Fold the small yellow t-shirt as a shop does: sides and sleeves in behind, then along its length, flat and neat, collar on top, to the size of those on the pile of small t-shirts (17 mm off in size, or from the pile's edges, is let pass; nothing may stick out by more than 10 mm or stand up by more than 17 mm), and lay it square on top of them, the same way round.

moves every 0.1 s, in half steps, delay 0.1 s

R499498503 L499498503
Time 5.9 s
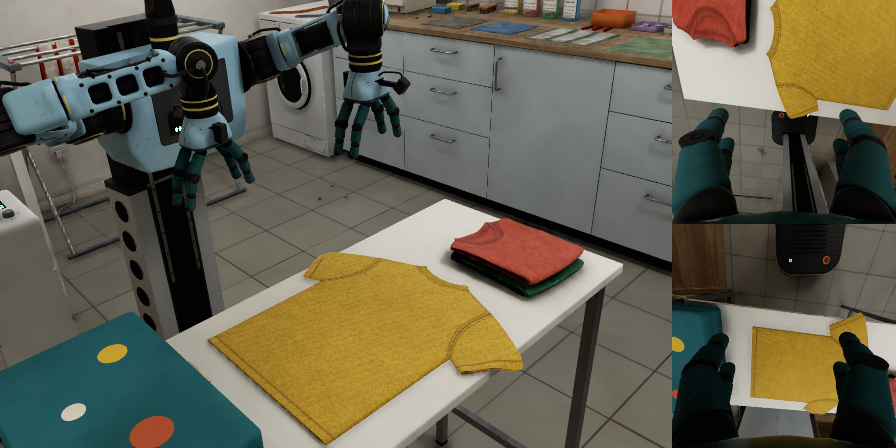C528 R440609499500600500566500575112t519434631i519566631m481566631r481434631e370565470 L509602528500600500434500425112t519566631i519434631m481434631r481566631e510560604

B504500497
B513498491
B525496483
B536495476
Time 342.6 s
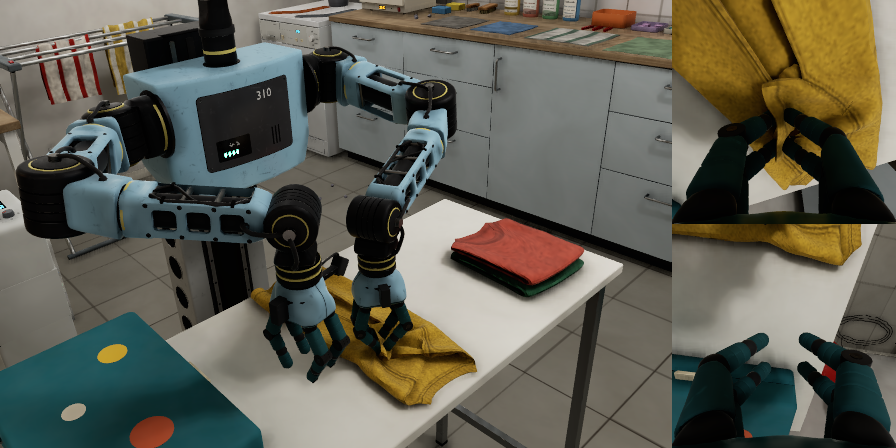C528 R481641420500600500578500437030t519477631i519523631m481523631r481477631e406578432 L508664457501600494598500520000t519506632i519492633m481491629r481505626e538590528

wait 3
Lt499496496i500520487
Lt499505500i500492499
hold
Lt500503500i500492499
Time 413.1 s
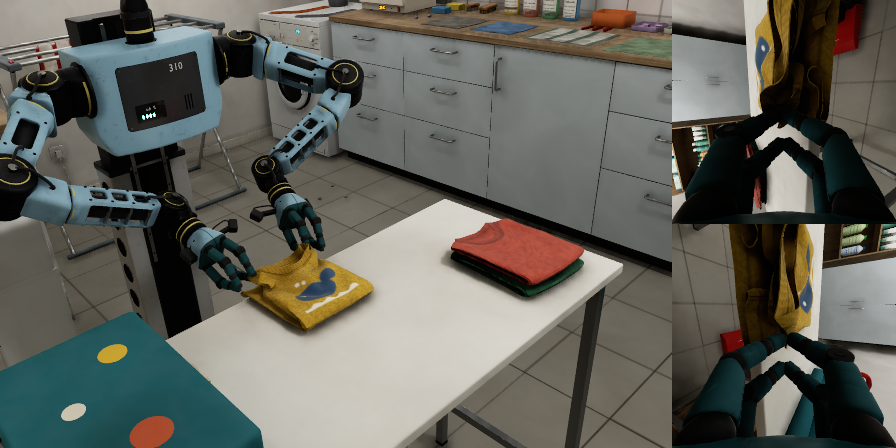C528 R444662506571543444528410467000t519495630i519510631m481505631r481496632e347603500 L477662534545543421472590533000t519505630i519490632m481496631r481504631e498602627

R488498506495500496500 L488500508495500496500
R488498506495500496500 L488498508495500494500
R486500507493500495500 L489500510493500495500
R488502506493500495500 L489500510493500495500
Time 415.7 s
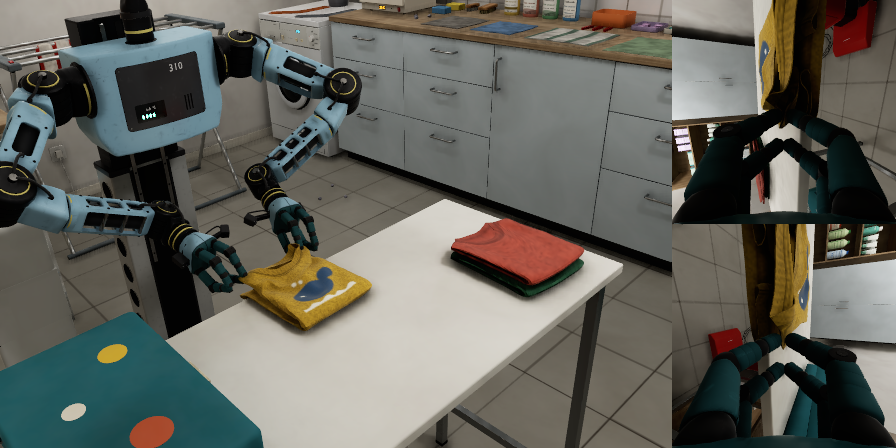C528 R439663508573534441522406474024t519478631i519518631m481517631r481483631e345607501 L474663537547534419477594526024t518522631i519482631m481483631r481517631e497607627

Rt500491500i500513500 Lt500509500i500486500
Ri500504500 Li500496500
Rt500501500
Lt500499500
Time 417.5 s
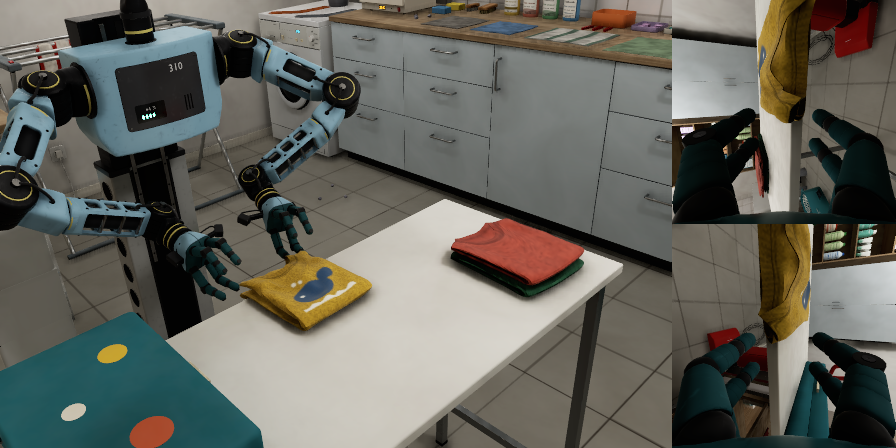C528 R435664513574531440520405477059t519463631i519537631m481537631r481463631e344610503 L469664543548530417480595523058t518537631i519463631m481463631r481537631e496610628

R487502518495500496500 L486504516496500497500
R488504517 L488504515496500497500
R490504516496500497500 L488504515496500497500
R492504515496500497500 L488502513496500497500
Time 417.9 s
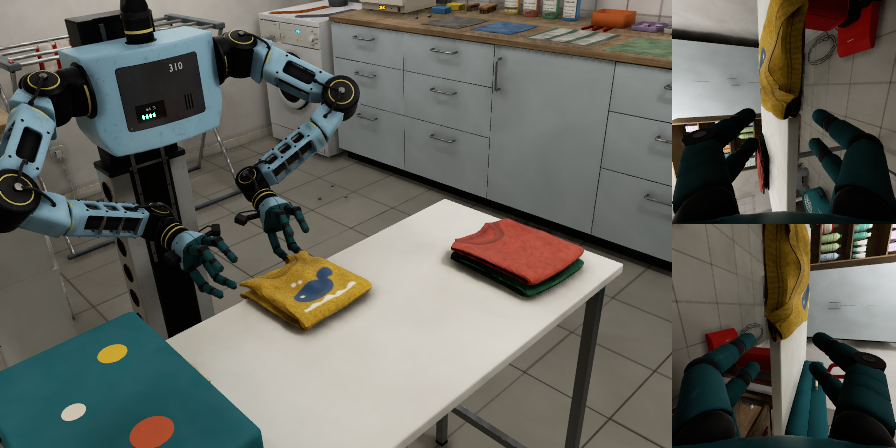C528 R433665516575528440519404478059t519463631i519537631m481537631r481463631e344612503 L467665545548528417481596522058t518537631i519463631m481463631r481537631e495612628

R492502515 L490502512
R493502513498500496500 L492502511498500496500
R494502510 L494502510
R496502506499500498500 L495502507
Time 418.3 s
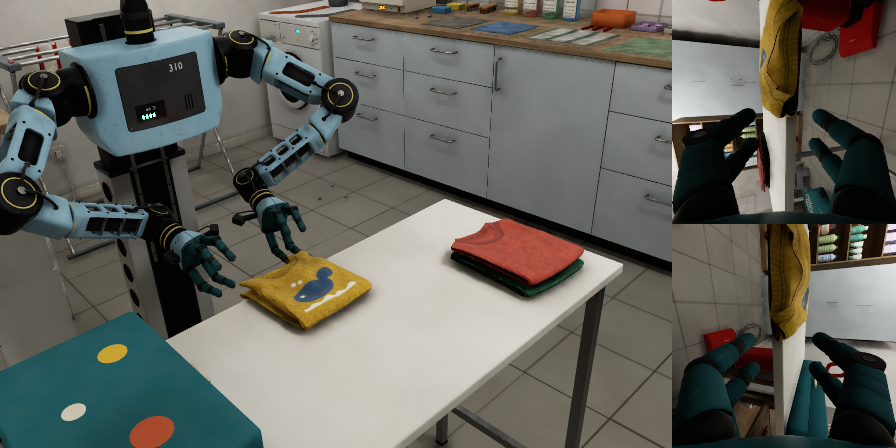C528 R432666518575526439517404480059t519463631i519537631m481537631r481463631e344613504 L465666547548526417483596520058t518537631i519463631m481463631r481537631e494613628

R497500504
hold
hold
R504500498498504501500t500493500i500507500m500507500r500492500 L503500496t500507500i500493500m500493500r500507500
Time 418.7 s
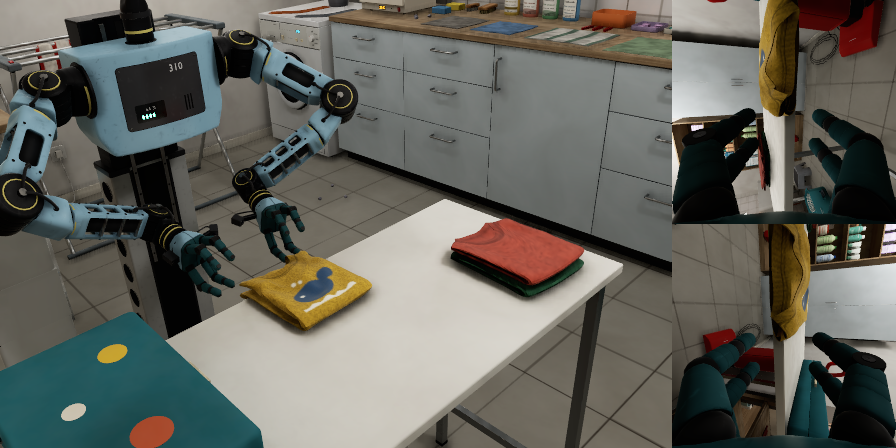C528 R431666518575526439517403480059t519463631i519537631m481537631r481463631e344614504 L465666547549526417483596520058t518537631i519463631m481463631r481537631e494613628

R508502494498508501500t500492500i500508500m500509500r500491500e519504502 L504502491t500508500i500492500m500491500r500509500
R513504491496510502500e526506502 L507504487499498498500
R514504488498510501500 L507504487
R514504488499510503500 L507504487500498500500e497498486
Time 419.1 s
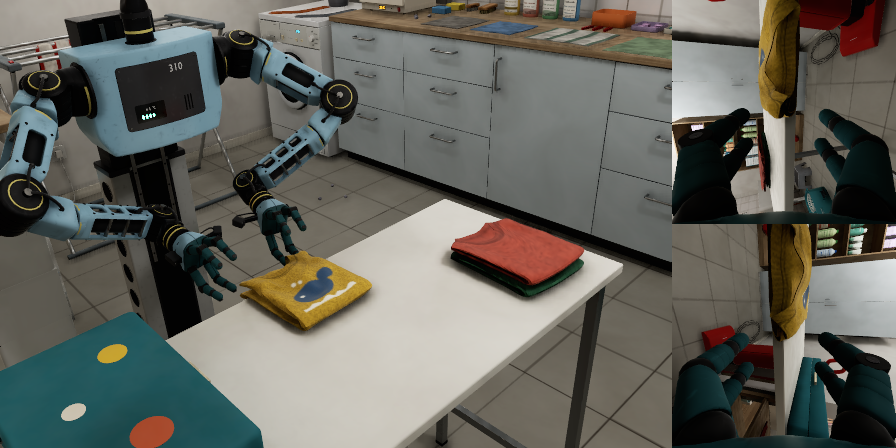C528 R433666517572525436517403480073t519455631i519545631m481545631r481455631e348615505 L466667546549526417484597520073t518545631i519456631m481455631r481545631e494614627

R516504487499510503500t500499500 L506504486500498500500t500501500
R520504483 L512506480
R526504476498504501500 L519506472
R528504470 L524504468
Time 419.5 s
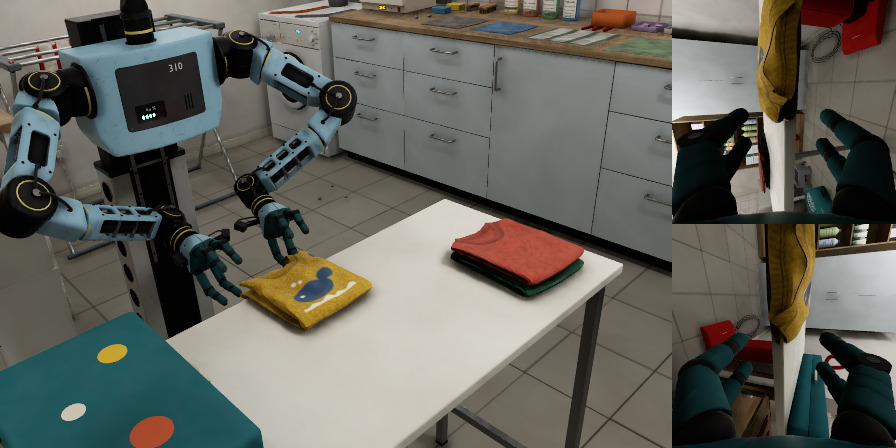C528 R436667514569526432517403480074t519455631i519545631m481545631r481455631e350616505 L468667542550525417483597520074t518545631i519455631m481454631r481546631e494613625

R530502467 L527502466
R527500466e514490497 L527500468
R525500469 L526498471
R522500473 L523498475e501488488
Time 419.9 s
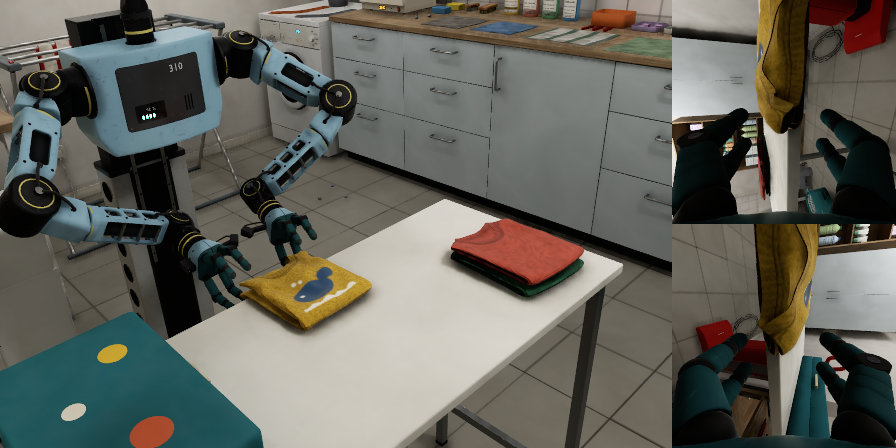C528 R441668508569526432517403481074t519455631i519545631m481545631r481455631e352614505 L473668537550525417483597520074t518546631i519455631m481454631r481546631e494613624

R518498478 L520498477
R516498483 L516498483
R512496487 L510498488
L506498495
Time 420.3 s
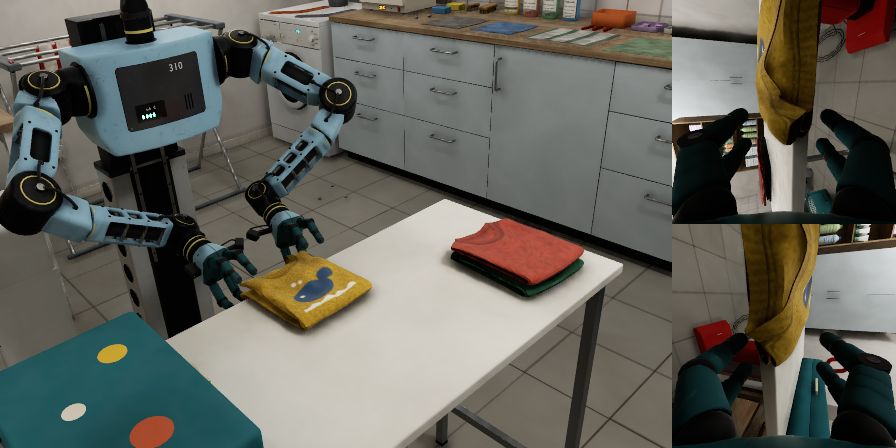C528 R444668505569526432517403481074t519455631i519545631m481545631r481455631e353614505 L476668533550526417483597520074t518546631i519455631m481454631r481546631e494611623

hold
R500498500 L500498500
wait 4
L498498501
hold
hold
R498494501 L500494500
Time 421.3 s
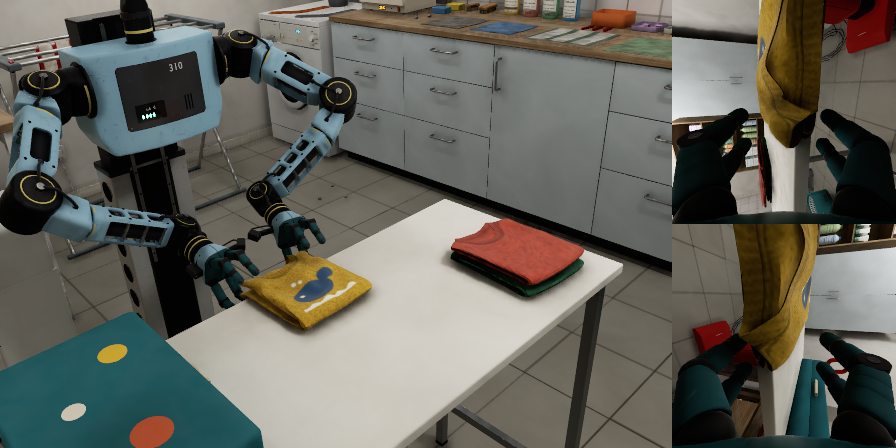C528 R445668504569526432517403480074t519455631i519545631m481545631r481455631e353613505 L476668533550526417483597520074t518546631i519455631m481454631r481546631e494611623

R498490501 L500488500
R498484501 L500484500
R498480501 L498480501
R498478501 L498478501
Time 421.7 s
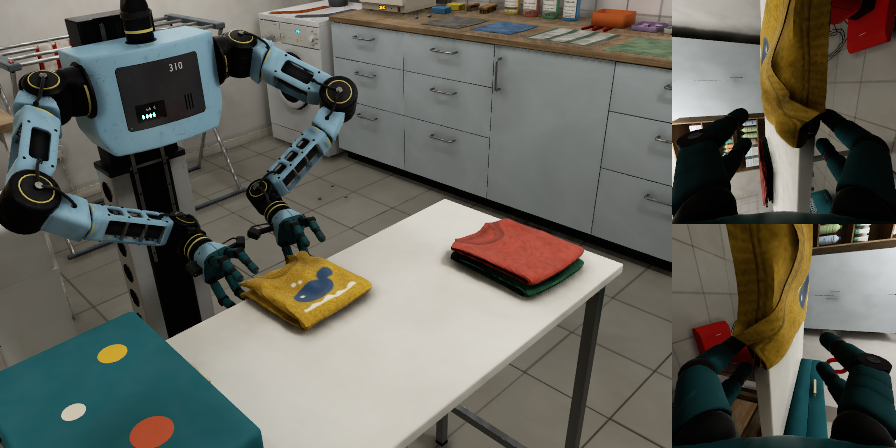C528 R445666504569526432517403480074t519454631i519545631m481545631r481455631e353613504 L476666533550526417483597520074t518546631i519455631m481454631r481546631e494610623

R498480501 L498478501
R498482501 L498480501
R500482500 L498482501
R500486500 L498486501
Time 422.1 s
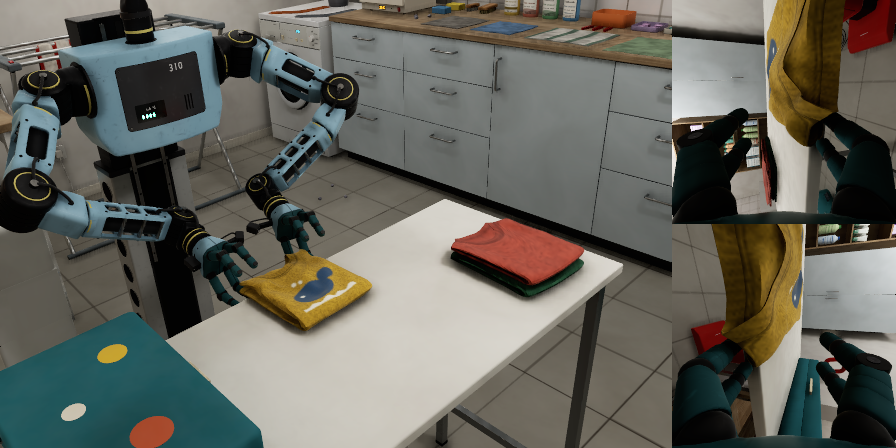C528 R445663504569526432517403480075t519454631i519545631m481545631r481455631e352611504 L476662533550526417483597520074t518546631i519455631m481454631r481546631e495609624

R499488503 L501488502
hold
hold
L498498501
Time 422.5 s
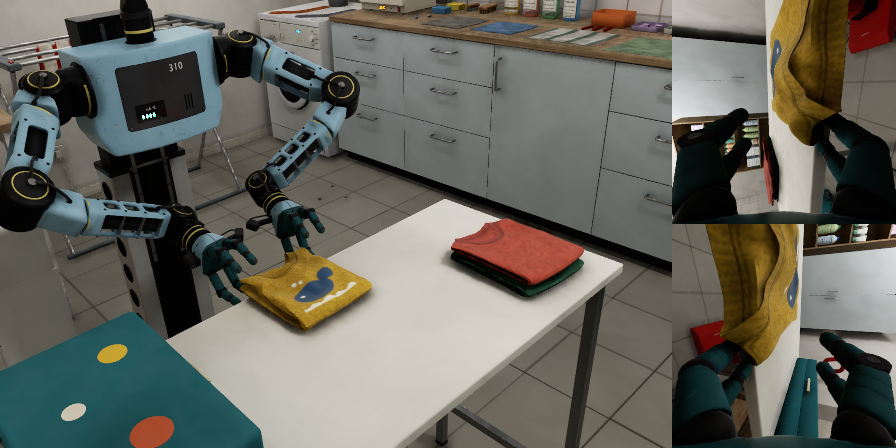C528 R445661504569526432517403480075t519454631i519545631m481545631r481455631e352611503 L476661533550526417483597520074t518546631i519455631m481454631r481546631e495608624

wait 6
R498504501t500505500i500495500m500495500r500504500 L499504503t500495500i500505500m500505500r500496500
R499508503 L497508504e499500494
R497510504t500505500r500504500e507502501 L497510504
R497508504t500505500i500495500m500495500r500505500 L497508504t500495500i500505500m500505500r500496500
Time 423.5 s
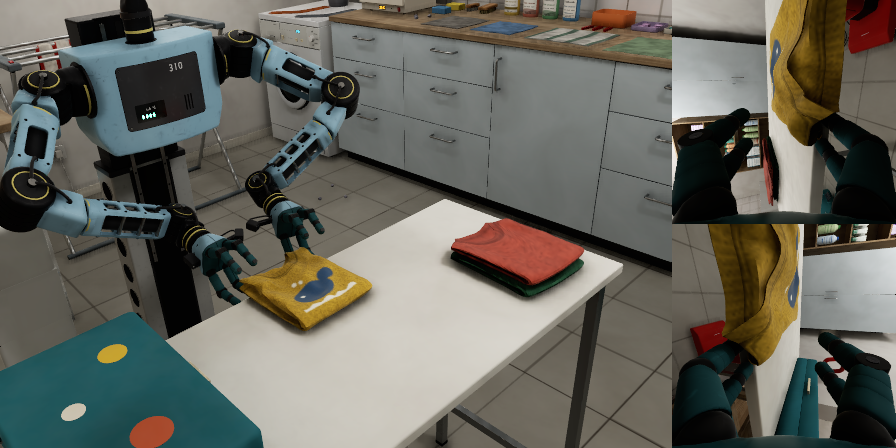C528 R445662504569526432517403481067t519458631i519542631m481542631r481457631e352612504 L476662533550526417483597520067t518542631i519458631m481458631r481543631e495608624

R497506504t500505500i500495500m500495500 L497508504t500495500i500505500m500505500r500496500
R497508504t500505500i500495500m500495500r500505500 L497508504t500495500i500505500m500505500r500496500
R497508504t500505500i500495500m500495500r500505500 L497508504t500495500i500505500m500505500r500496500
R497508504t500505500i500495500m500495500r500505500 L496506502t500495500i500505500m500505500r500496500
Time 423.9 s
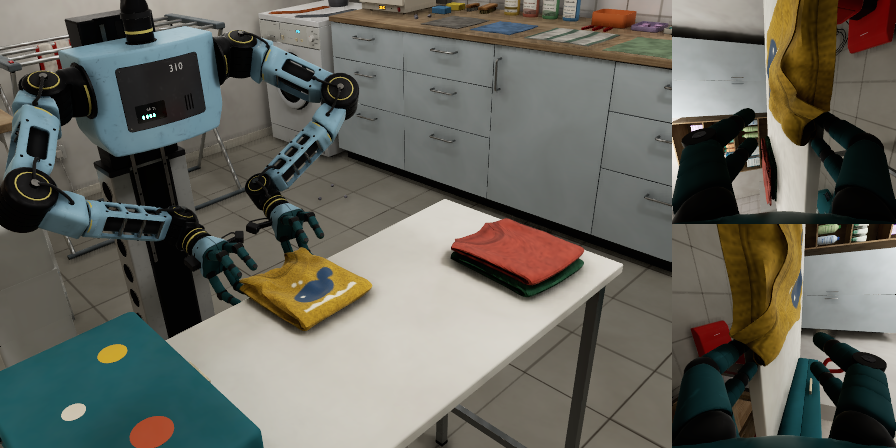C528 R444664505569526432517403481057t519464631i519537631m481537631r481462631e352612504 L476664533550526417483597520057t518537631i519463631m481463631r481539631e495609624

R497506504t500505500i500495500m500495500r500505500 L496506502t500495500i500505500m500505500r500495500
R496506502t500505500i500495500m500495500r500505500 L496506502t500495500i500505500m500505500r500495500
R496506502t500505500i500495500m500495500r500505500 L497508504t500495500i500505500m500505500r500495500
R496508502t500505500i500495500m500495500r500505500 L497508504t500495500i500505500m500505500r500495500
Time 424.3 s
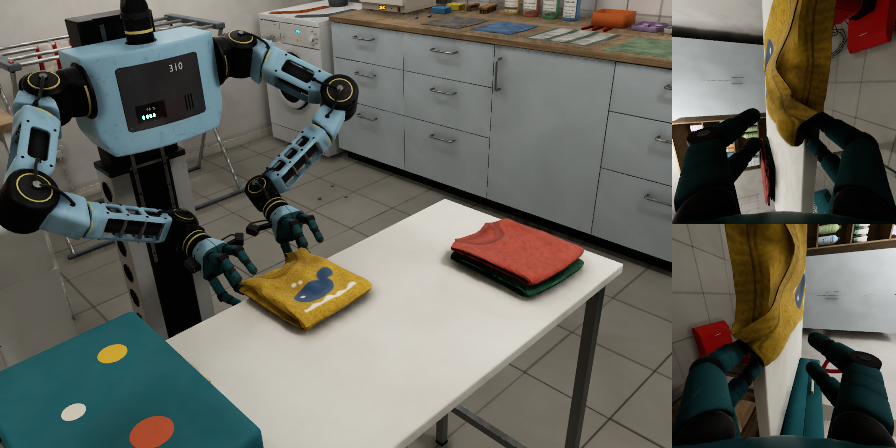C528 R444665505569526432517403481046t519470631i519532631m481532631r481467631e353612504 L476665533550526417483597520046t518531631i519468631m481468631r481534631e495610623

R497508504t500505500i500495500m500495500r500505500 L497508504t500495500i500505500m500505500r500495500
R497508504t500505500i500495500m500495500r500505500 L497506504t500495500i500506500m500505500r500495500
R497506504t500505500i500495500m500495500r500506500 L497506504t500495500i500506500m500505500r500494500
R497506504t500505500i500495500m500494500r500506500 L497506504t500495500i500506500m500506500r500494500
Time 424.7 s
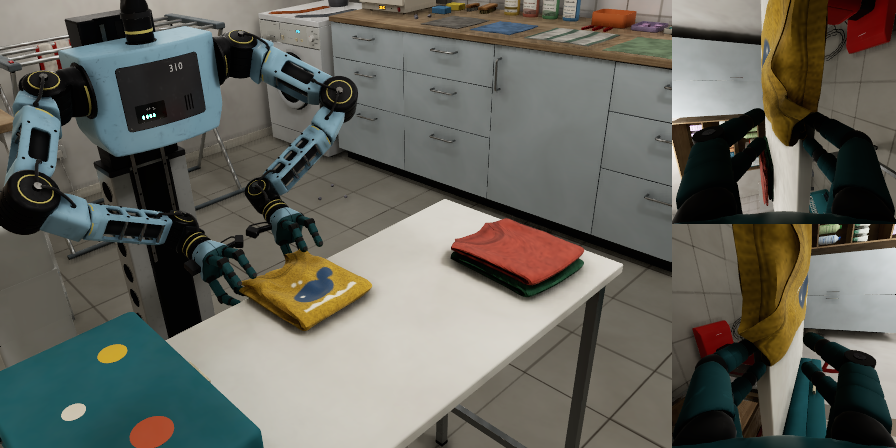C528 R444666505569526432517403481035t519475631i519526631m481527631r481472631e353613505 L475666534550526417483597520035t518525631i519474631m481473631r481529632e494611623

R497506504t500505500i500495500m500494500r500506500 L497506504t500495500i500506500m500506500r500494500
R499506503t500505500i500495500m500494500r500506500 L497506504t500495500i500506500m500506500r500494500
R499506503t500505500i500495500m500494500r500506500 L499506503t500495500i500506500m500506500r500494500
R499506503t500505500i500495500m500494500r500506500 L499508503t500494500i500506500m500506500r500494500
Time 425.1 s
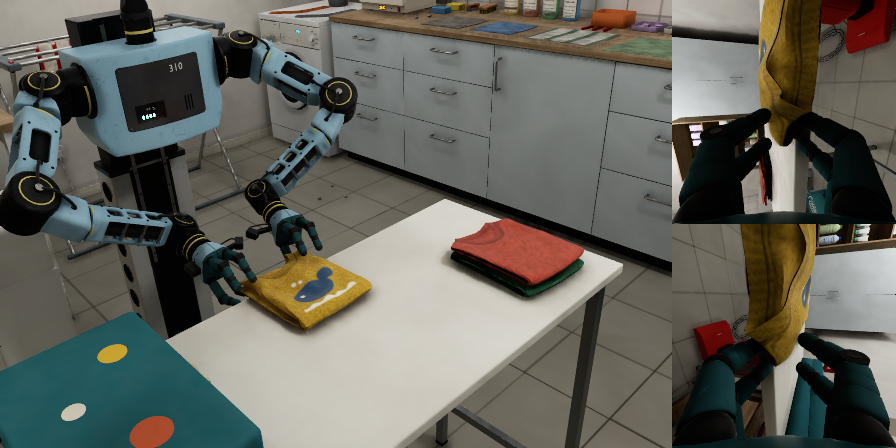C528 R444668506569526432517403480023t519481631i519521631m481520631r481479631e353614505 L475667534550526417483597520022t518519631i519481631m481480631r481523632e494612623

R498506501t500505500i500495500m500494500r500506500 L499508503t500494500i500506500m500506500r500494500
R498508501t500505500i500495500m500494500r500506500 L498508501t500494500i500506500m500506500r500494500
R498508501t500505500i500494500m500494500r500506500 L498506501t500494500i500506500m500506500r500494500
R498508501t500505500i500494500m500494500r500507499 L498506501t500494500i500506500m500506500r500494500
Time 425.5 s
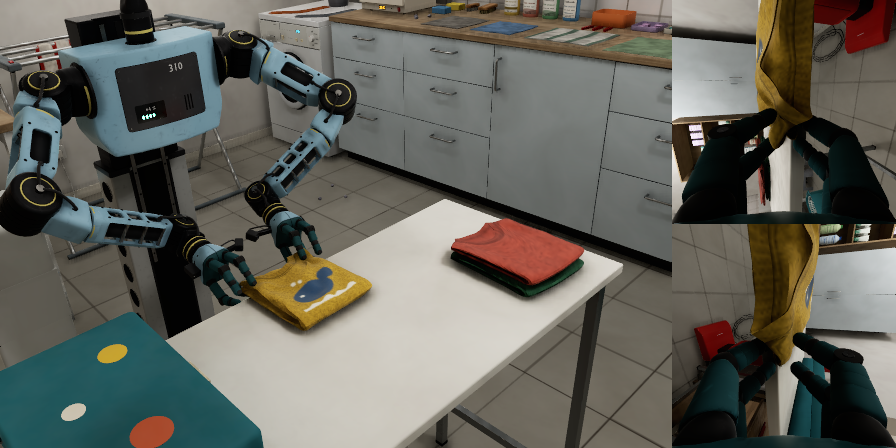C528 R443669506569526432517403480012t519487631i519515631m481513631r481484632e353615505 L475669534550526417483597520010t518512631i519487632m481486631r481517632e493612623

Rt500505500i500494500m500494500r500507500 L498506501t500494499i500507499m500506499r500493499
R498504501t500505500i500494500m500494500 Lt500493499i500508499m500506500r500493499
Rt500506499i500493499m500494499r500506499 Lt500493499i500504498m500505500r500493499
R500500500t500507499i500492499m500494500r500507499 Lt500498499i500504498m500505500
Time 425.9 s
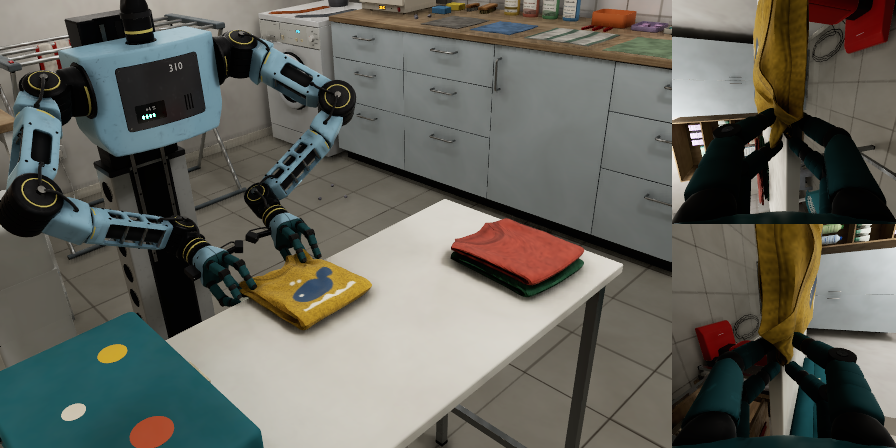C528 R443670506569526432517403480006t519491632i519513633m481507631r481488632e353615506 L475670534550526417483597520005t518509632i519488633m481493631r481512632e493613623

Rt500503499i500496498m500495500r500507499 Lm500505500r500494500
Rm500495500r500507499 Lm500505500r500494499
Rr500508499 Li500504498r500493499
Rr500509499 Lr500492499
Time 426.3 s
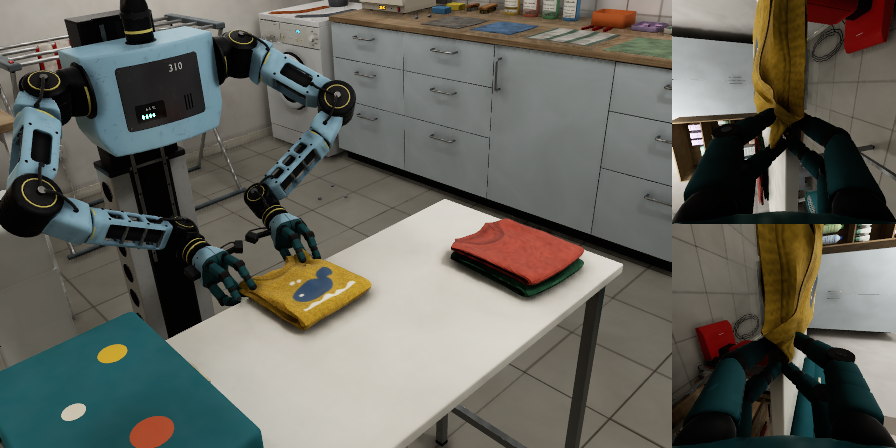C528 R443670506569526432517403480006t519492632i519514633m481503632r481490633e353615506 L474670535550526417483597520006t519510632i519487632m481497632r481511632e493613623

hold
Rt500509496i500485494m500487493r500515493 Li500503499r500491498
Rt500521488i500467481m500469479r500532478
Rt500531479i500455465m500457461r500545461 Lt500485493i500521490m500521488r500476487
Rt499532476i500453460m500456457r500546456 Lt500474484i500537475m500536471r500461471
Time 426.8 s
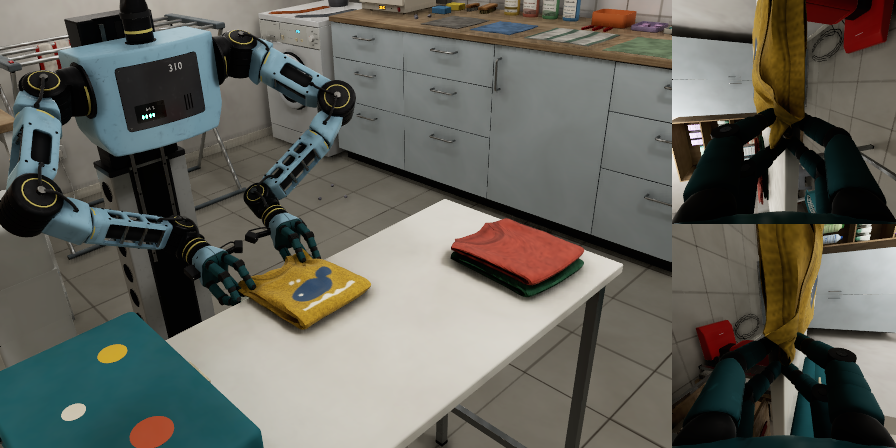C528 R443670506568526432517403480002t519494631i519511632m481501632r481492633e353615506 L474670535550526418483596520005t519509632i519488632m481498632r481510633e493613623

Rr500546457 Lt500467476i500546461m500544456r500452456
Lt500468477
Lm500542458r500454457
Rt500532477
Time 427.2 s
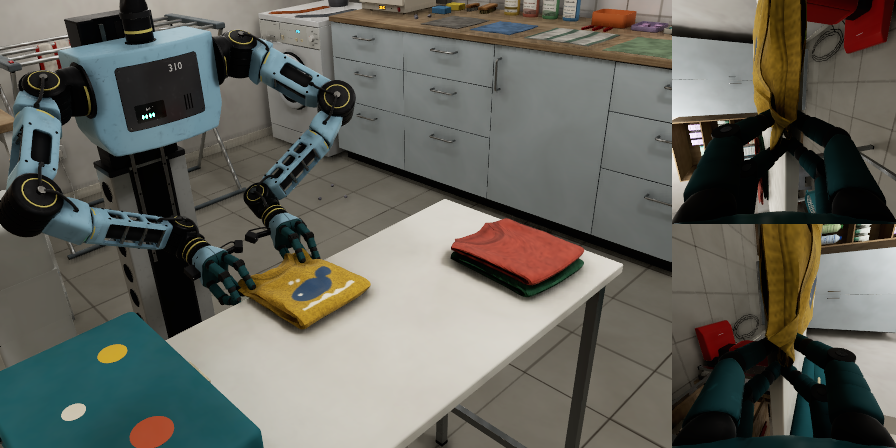C528 R443670507569526432517404480001t518493630i519511631m481501631r481492633e353615506 L474670535550526418483597520003t519508631i519489631m481500631r481508632e493613623

R499502503500500500500 L500500500500500500500
hold
hold
hold
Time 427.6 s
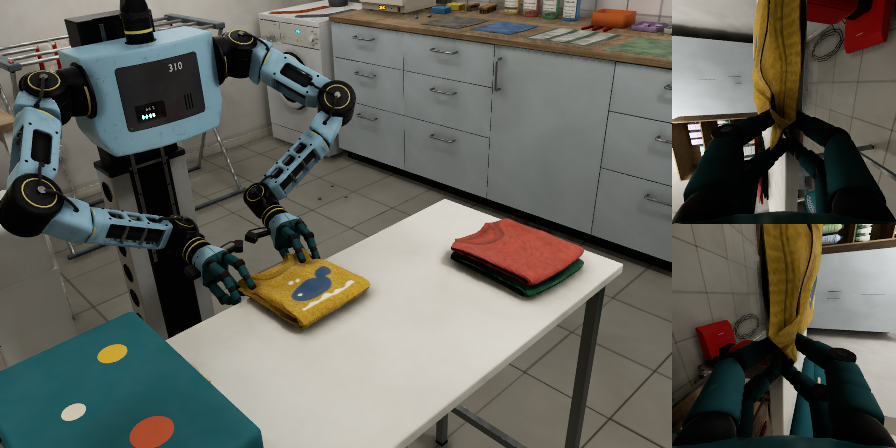C528 R443670507569526432517403480001t518494630i519511631m481501631r481492633e353615506 L474670535550526418483597520003t519508631i519489631m481500631r481508632e493613623

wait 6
R498494501501498502500 L498490501
R496484502504496503500 L496482502503500501500
R496474502504494503500 L496472502504500503500
R496468502505494502500 L497466504505500504500
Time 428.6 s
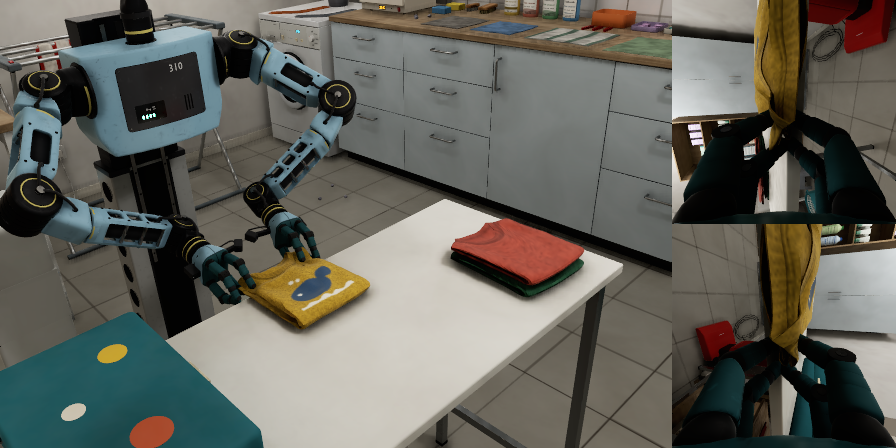C528 R443669507569527433518404480001t518494630i519511631m481501631r481492633e351614505 L474668535550527418483596520003t519507631i519489631m481500631r481508632e494612624

R496464502505494502500 L497464504505498504500t500473482i500540470m500538466r500458466
R499460503506494504500 L496462502505498504500t500478487i500534479m500532476r500464475
R502458499507494505500e486464485 L500458500505498506500t500483491i500526486m500524484r500472483e513472503
R504456495509494504500 L503456496508498507500t500484492i500525487m500524485r500473484
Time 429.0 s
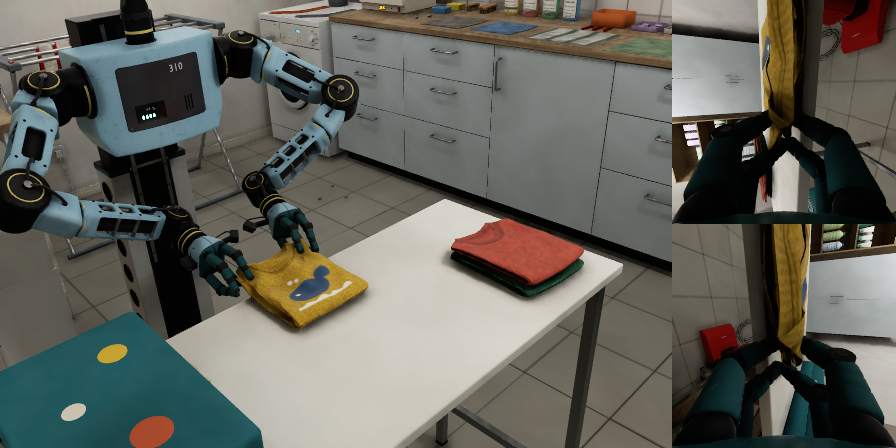C528 R443662507571531437521405477001t518495630i519512632m481501631r481492633e348610502 L474662535550531419479595523003t519508631i519488631m481499631r481509632e496609625

R506454495510494506500 L504454495508500507500
R507452492511494508500 L505454493509500509500
R509450491511494508500 L507450492509498509500
R510450488511496508500 L509450491512498510500
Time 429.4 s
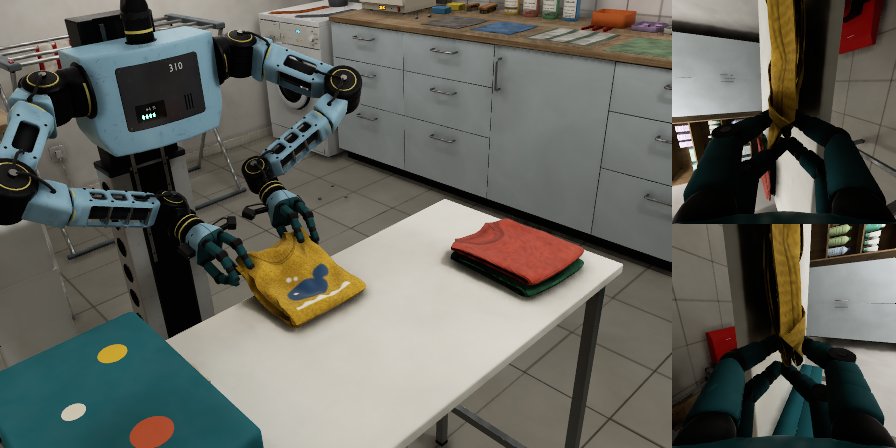C528 R444656506572537441525407473001t518495630i519512632m481501631r481492633e346603500 L475656534549536421475593527004t519508631i519488631m481499632r481509632e498603626

R512448487511496508500 L510450488512498510500e511460499
R512452489512496510500 L512452487511498508500
R509462491e498464492 L507464492507498505500
L504478495
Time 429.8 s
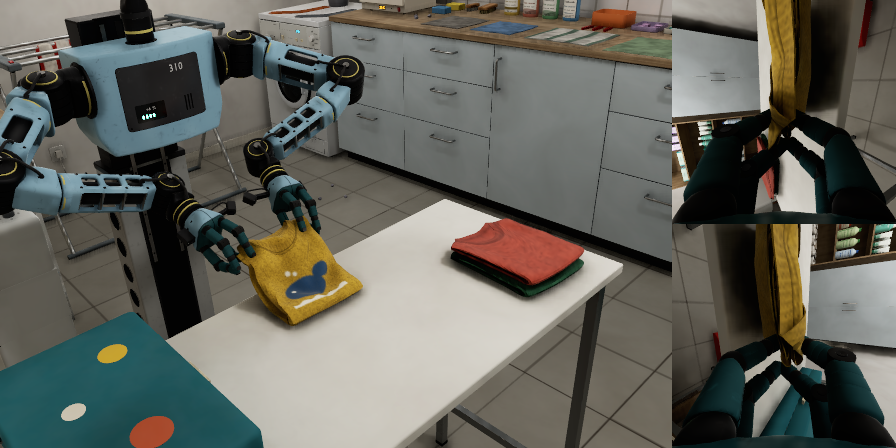C528 R446648504571544445530410467001t518495630i519512632m481501631r481492633e344597499 L476648532548544424470590533004t519508631i519488631m481499632r481509632e499598626

Rt500530479
hold
R499498503
hold
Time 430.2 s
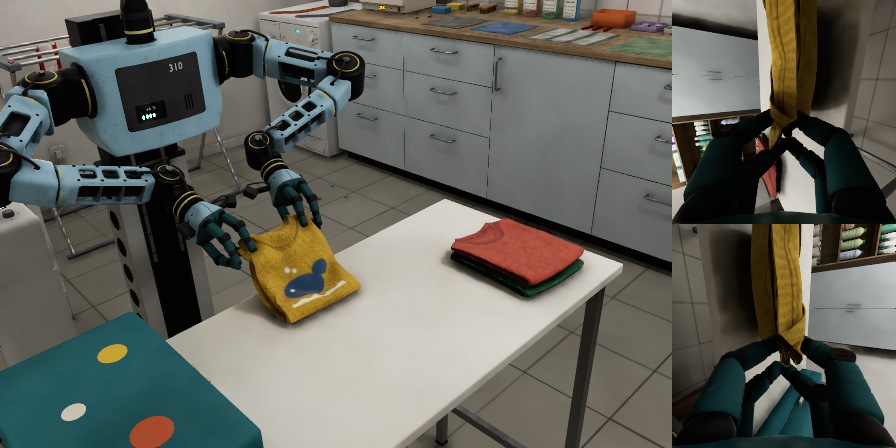C528 R446647503571545446531411466000t518496629i519512632m481501631r481492633e344596498 L477646532548545425469589534004t519508631i519488631m481499632r481509632e499597626

hold
hold
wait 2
R505484493504500503500 L506484495505500504500
R512468485507498505500 L513468486508498507500
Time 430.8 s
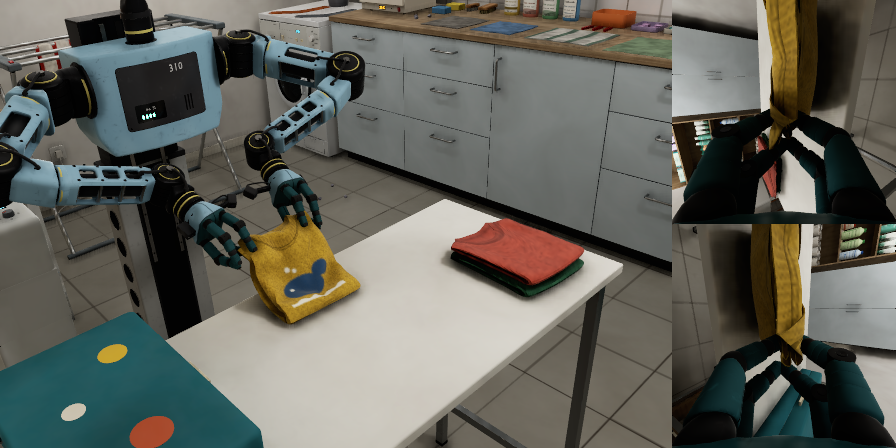C528 R446646503571546446532411466000t518496629i519512632m481501631r481492633e344596498 L477646531548546425469589534004t519508631i519488631m481499632r481509632e500597626

R519454479511498508500 L520454478509498509500
R521450476512500510500 L523450475510500511500
R523450475512500510500 L525448474510500511500
R525450474510500511500 L525450474510502511500
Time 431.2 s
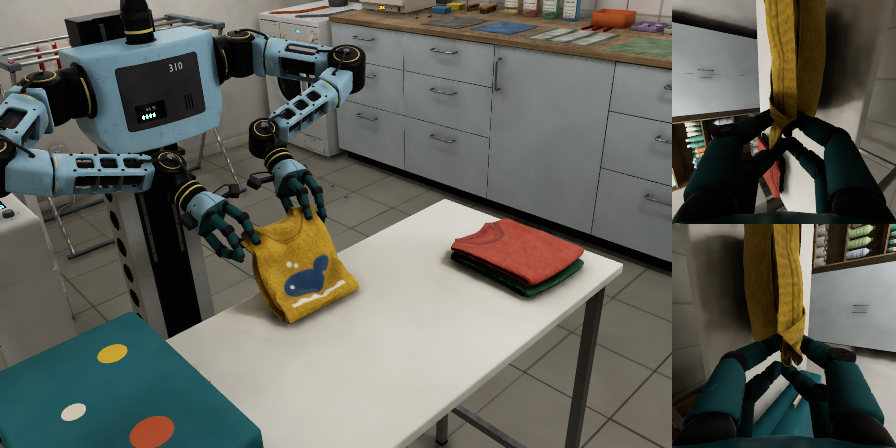C528 R450639499568552449536415461000t518496629i519512632m481501631r481492633e345590498 L481639527546552428464585539003t519508631i519488631m481499632r481509632e500591626

R527450473509500509500 L527452473509502509500e503462496
R527452473509502509500e519458497 L528452470509502509500e500462491
R528454472508502507500 L529452469508502507500e499464489
R528456472508502507500 L528454468508502507500
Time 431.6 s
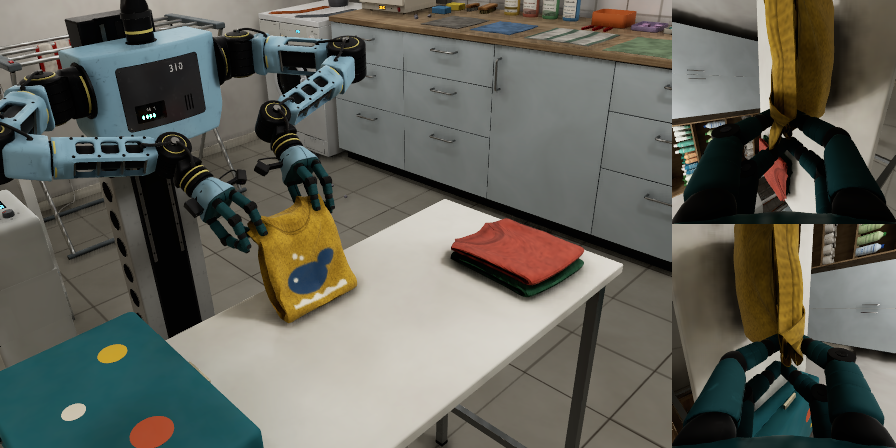C528 R454632495565558452540419457000t518496629i519512632m481501631r481492633e347584497 L485632523542558431460581544003t519508631i519488631m481499632r481509632e501585626

R529456469508502507500 L530456467508502507500
R529458469508502507500 L530458467508500507500
R529458469508502507500 L529458469508500507500
R528458470507502505500 L528460470505502506500
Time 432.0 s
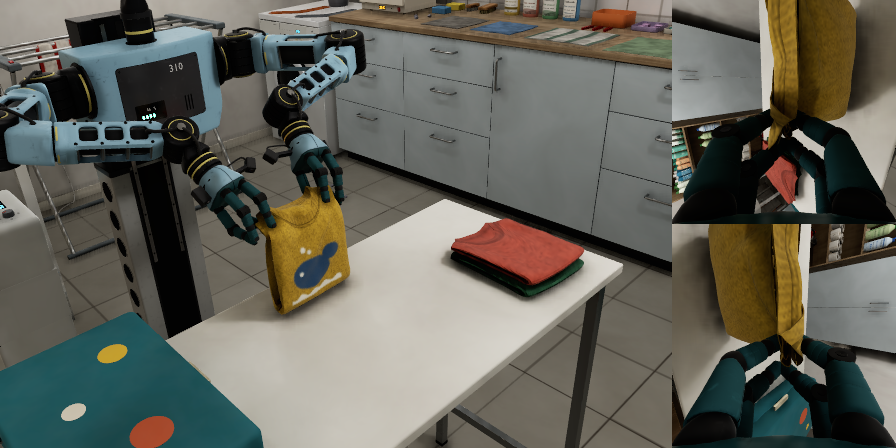C528 R459625489562563454543423452000t518496629i519512632m481501631r481492633e351579498 L490625517539563433457577548003t519508631i519488631m481499632r481509632e500581623

R524458472506502504500 L528458470505502504500
R523458475505500504500 L526460471505502504500
R523460475505500504500 L525460474505502504500
R521462476 L523460475505502504500
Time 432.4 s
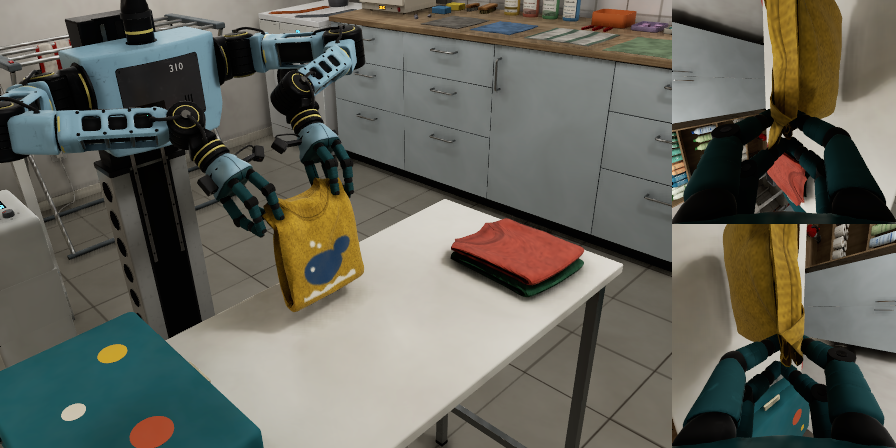C528 R463619485560567456545426450000t518496629i519512632m481501631r481492633e355576498 L495619512537566435455574550003t519508631i519488631m481499632r481509632e499579621

R520462478504502503500 L521462476e491476482
R519464479504502503500 L520464477504500503500e490480480
R517466480 L519464479
R517468480503502501500 L518466482504500503500
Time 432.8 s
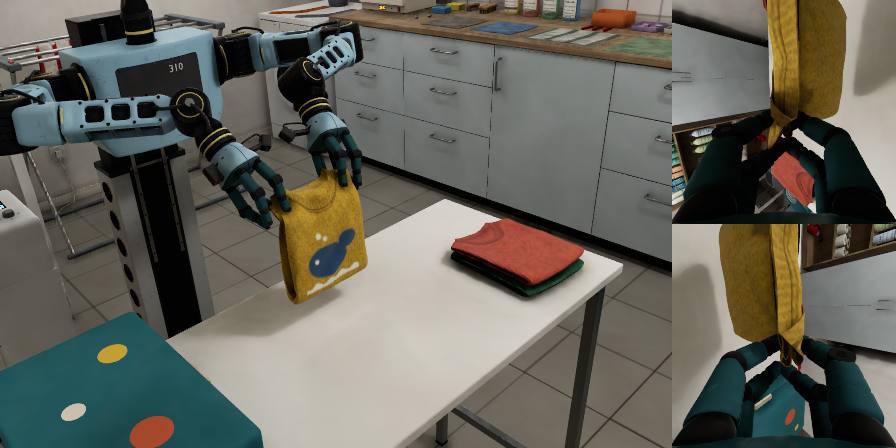C528 R467613481558569457546428448000t518496629i519512632m481501631r481492633e358574499 L499613508535569436454572552003t519508631i519488631m481499632r481509632e498575618

R515468481503502501500 L516468483
R514470484 L514470484501502502500
R512472487501500502500e522484507 L512474485
R511476490501500502500 L512476487
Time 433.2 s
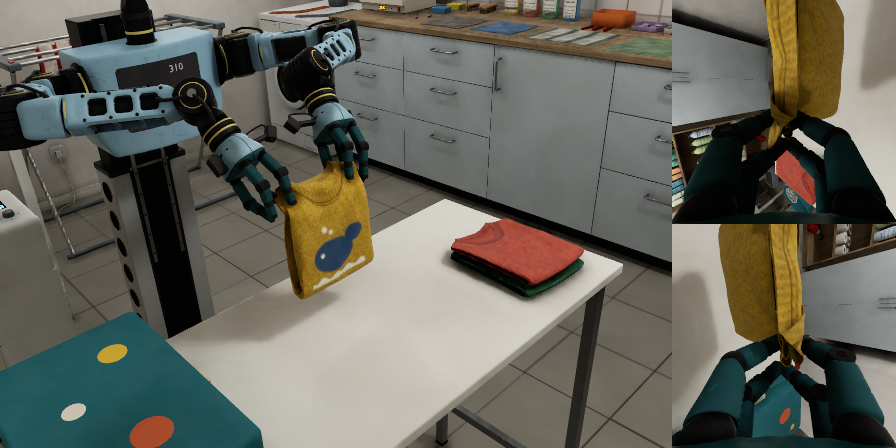C528 R470609478558570457546429446000t518496629i519512632m481501631r481492633e361572500 L501608505534570437454571553003t519508631i519488631m481499632r481509632e496574615

R506482495 L507482492500500500500
R503490496
L500496500
hold
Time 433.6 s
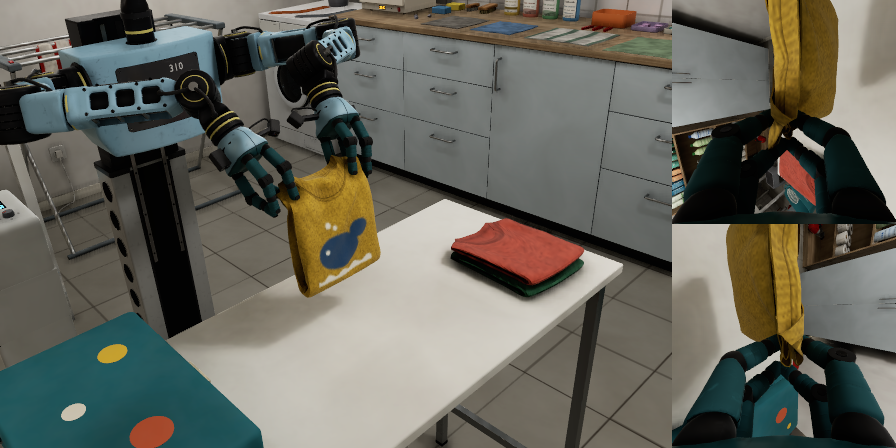C528 R471607477557570457546430446000t518496629i519512632m481501631r481492633e362571501 L502606504534570437454571554003t519508631i519488631m481499632r481509632e496573614

hold
hold
hold
hold
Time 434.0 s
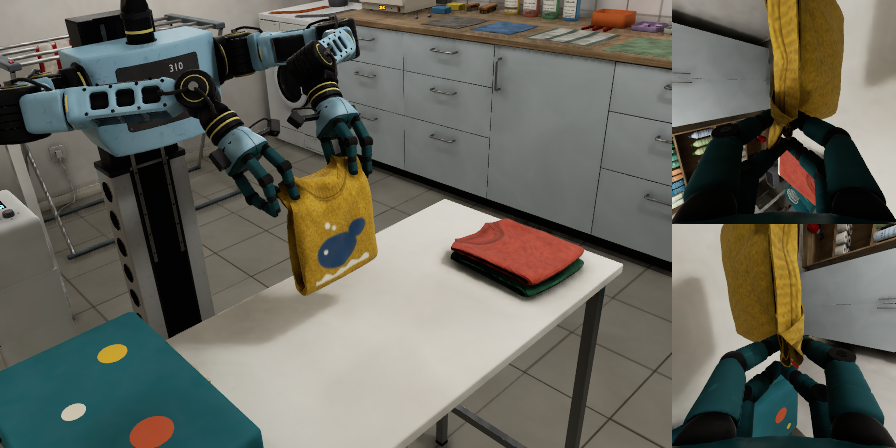C528 R471607477557570457546430446000t518496629i519512632m481501631r481492633e362571501 L503606504534570437454571553003t519508631i519488631m481499632r481509632e496573614

hold
hold
hold
hold
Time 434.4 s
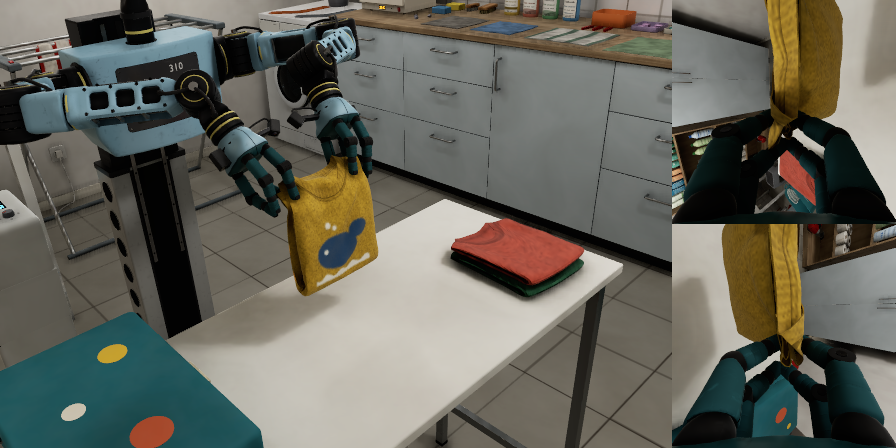C528 R471607477557570457546430446000t518496629i519512632m481501631r481492633e362571501 L503607504534570437454571553003t519508631i519488631m481499632r481509632e496573614

hold
hold
hold
hold
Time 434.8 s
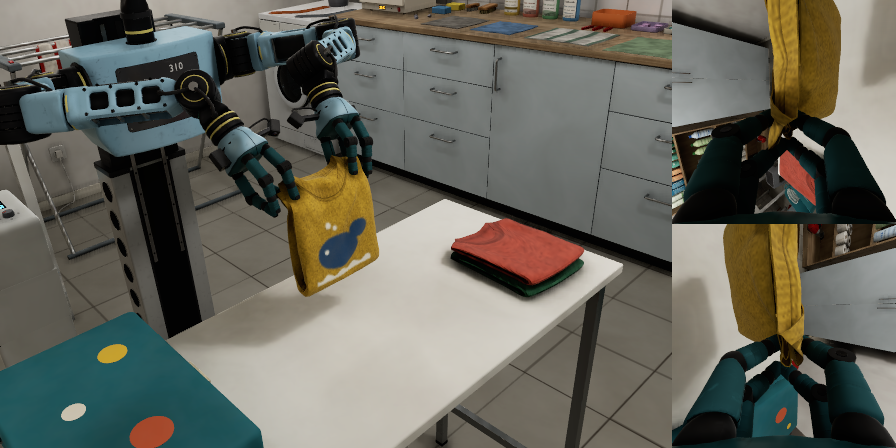C528 R471607477557570457546430446000t518496629i519512632m481501631r481492633e362571501 L503607504534570437454571553003t519508631i519488631m481499632r481509632e496573614

hold
hold
hold
hold
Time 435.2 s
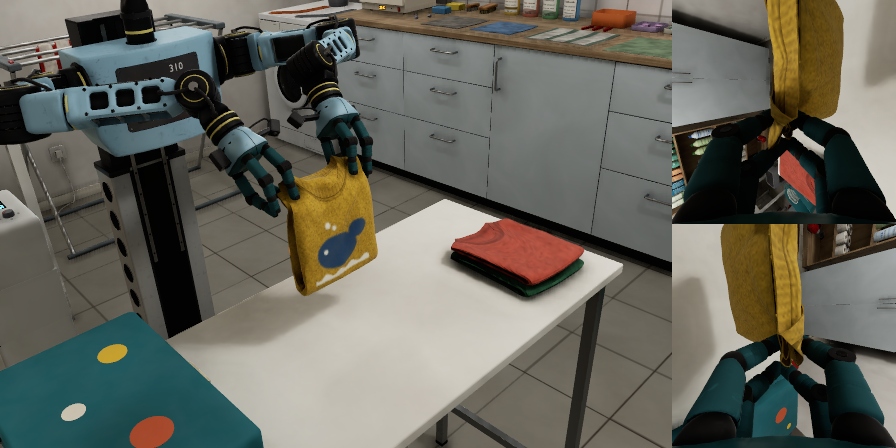C528 R471607477557570457546430446000t518496629i519512632m481501631r481492633e362571501 L503607504534570437454571553003t519508631i519488631m481499632r481509632e496573614

hold
hold
hold
B501502500
B504507500
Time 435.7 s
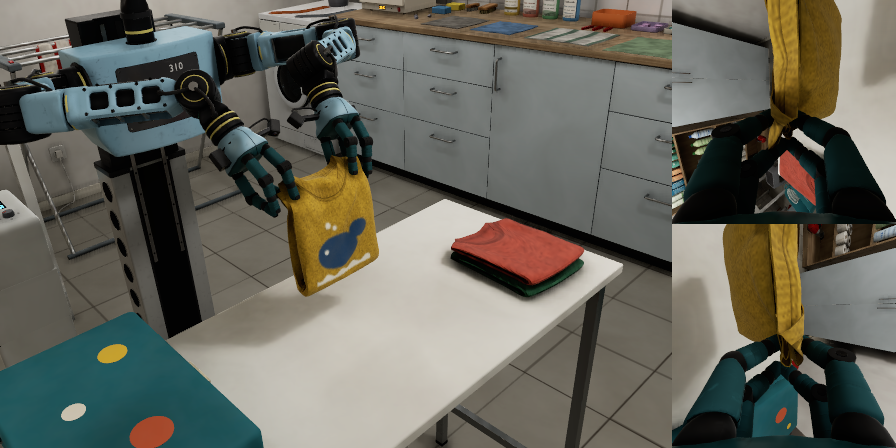C528 R471607477557570457546430446000t518496629i519512632m481501631r481492633e363571501 L503606504534570437454571553003t519508631i519488631m481499632r481509632e496573614

B508515500
L505500504501500502500 B512524500
B516533500
L505500506 B521541500
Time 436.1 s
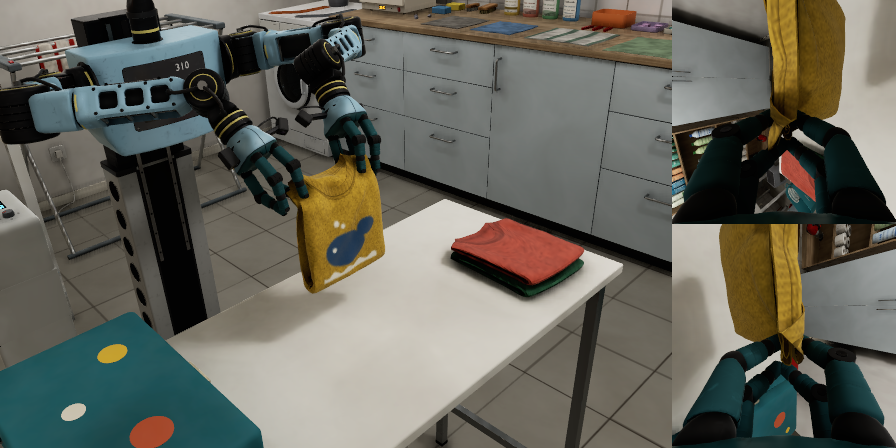C528 R478607478557570458546430446000t518496629i519512632m481501631r481492633e373571503 L510606505534570437454571554003t519508631i519488631m481499632r481509632e506573617

B524547500
B527553500
B529557500
B531560500
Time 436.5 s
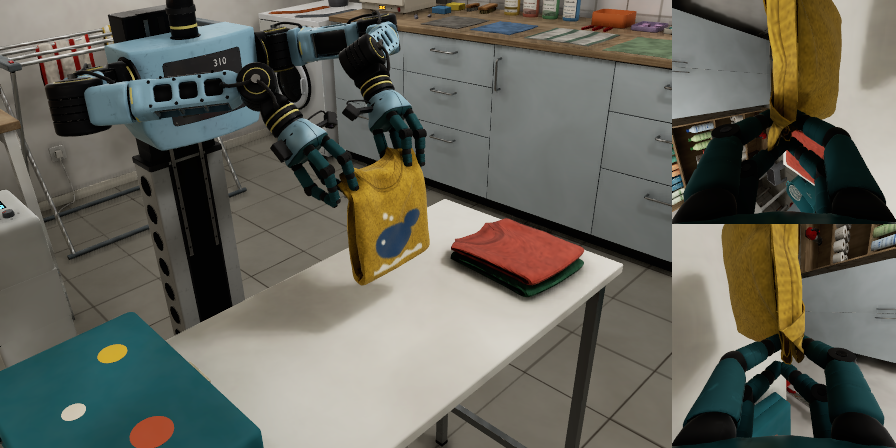C528 R501607484557570457546430446000t518496629i519512632m481501631r481492633e397571509 L533606511534570437454570554003t519508631i519488631m481499632r481509632e530573622

B532562500
B532564500
B532563500
B531561500
